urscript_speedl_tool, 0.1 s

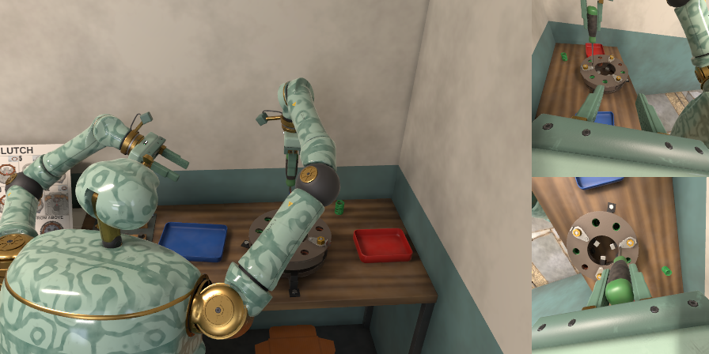R 80 718 1141, -1 100 1, 3 0 100, 29. L -212 705 1100, 88 42 -24, -27 1 -96, 52. Base. Camera 991, 1 55 84, 100 -2 0

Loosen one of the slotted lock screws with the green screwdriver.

speedl(in_tool([0.009, -0.001, -0.001, -0.01, -0.01, 1.96]), a=5) # right
rq_move(211) # right
speedl(in_tool([0.000, 0.000, 0.000, 0.00, 0.00, 0.00]), a=5) # left
rq_move(134) # left
set_base([0.000, 0.000, 0.00])
